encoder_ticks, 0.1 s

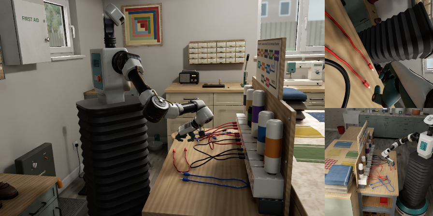R joints -14 54 107 99 -89 -138, 271 -310 63, 32 40 -86, -77 64 2, 11, tips 18 28 106, 18 65 108, 6 44 75, -10 41 67, -21 39 60. Torso joints 425. Base. Camera -635 -1465 593, 54 82 -22, 83 -56 -4
1889,2663,3268,3175,1033,474,11,18,28,106,18,65,108,6,44,75,-10,41,67,-21,39,60,425,0,0,2048

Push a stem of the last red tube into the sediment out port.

1891,2656,3266,3168,1029,473,11,17,29,106,18,65,108,7,44,75,-10,41,67,-21,39,60,425,0,0,2048
